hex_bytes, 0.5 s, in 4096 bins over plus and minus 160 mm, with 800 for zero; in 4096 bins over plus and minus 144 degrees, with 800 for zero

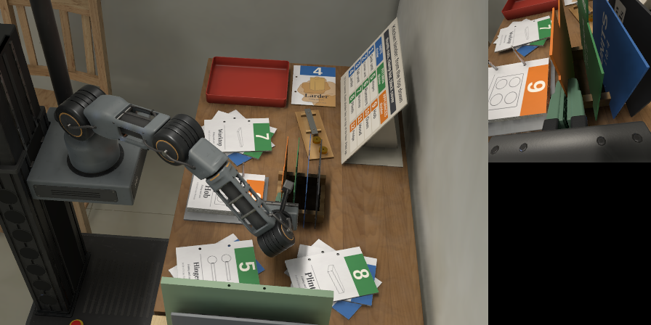R 103 1354 1143, 12 34 93, 99 -2 -12, 2. Base. Camera 1464, 0 73 69, 100 0 0

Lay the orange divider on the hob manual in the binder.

93D80B78F800800800FEF800800800
